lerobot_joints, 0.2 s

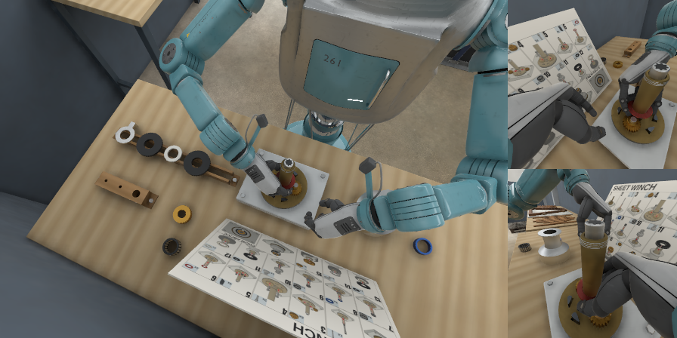R joints 51 41 -54 109 81 -58 23, 420 -49 79, -42 44 -79, 77 64 -5, 25, tips 14 18 125, 15 73 125, 6 44 68. L joints 57 26 -43 103 64 -85 37, 478 46 123, -38 -32 -87, -86 47 20, 14, tips 15 -26 125, 16 -67 126, 6 -44 74. Torso joints 298. Base. Camera 643 -20 725, -32 -17 -93, -39 92 -4
{"right_j1.pos": 50.7, "right_j2.pos": 40.5, "right_j3.pos": -53.8, "right_j4.pos": 109.0, "right_j5.pos": 81.0, "right_j6.pos": -58.5, "right_j7.pos": 23.4, "right_grip.pos": 26, "right_thumb_x.pos": 14.3, "right_thumb_y.pos": 17.7, "right_thumb_z.pos": 124.6, "right_index_x.pos": 14.9, "right_index_y.pos": 72.8, "right_index_z.pos": 125.2, "right_middle_x.pos": 6.1, "right_middle_y.pos": 43.6, "right_middle_z.pos": 68.3, "left_j1.pos": 56.5, "left_j2.pos": 25.6, "left_j3.pos": -42.8, "left_j4.pos": 102.6, "left_j5.pos": 64.3, "left_j6.pos": -84.5, "left_j7.pos": 37.1, "left_grip.pos": 15, "left_thumb_x.pos": 14.9, "left_thumb_y.pos": -26.5, "left_thumb_z.pos": 124.9, "left_index_x.pos": 15.6, "left_index_y.pos": -67.2, "left_index_z.pos": 125.7, "left_middle_x.pos": 6.0, "left_middle_y.pos": -44.1, "left_middle_z.pos": 73.8, "t1.pos": 297.6, "forward.pos": 0.0, "left.pos": 0.0, "turn_left.pos": 0.0}

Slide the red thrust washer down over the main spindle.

{"right_j1.pos": 50.7, "right_j2.pos": 40.5, "right_j3.pos": -53.8, "right_j4.pos": 108.9, "right_j5.pos": 80.9, "right_j6.pos": -58.4, "right_j7.pos": 23.4, "right_grip.pos": 24, "right_thumb_x.pos": 14.3, "right_thumb_y.pos": 18.7, "right_thumb_z.pos": 124.6, "right_index_x.pos": 14.9, "right_index_y.pos": 71.7, "right_index_z.pos": 125.2, "right_middle_x.pos": 6.0, "right_middle_y.pos": 43.6, "right_middle_z.pos": 68.2, "left_j1.pos": 56.5, "left_j2.pos": 25.6, "left_j3.pos": -42.8, "left_j4.pos": 102.6, "left_j5.pos": 64.3, "left_j6.pos": -84.5, "left_j7.pos": 37.1, "left_grip.pos": 15, "left_thumb_x.pos": 15.0, "left_thumb_y.pos": -26.6, "left_thumb_z.pos": 124.9, "left_index_x.pos": 15.5, "left_index_y.pos": -67.2, "left_index_z.pos": 125.6, "left_middle_x.pos": 6.0, "left_middle_y.pos": -44.1, "left_middle_z.pos": 74.0, "t1.pos": 297.7, "forward.pos": -0.1, "left.pos": -0.1, "turn_left.pos": 0.0}
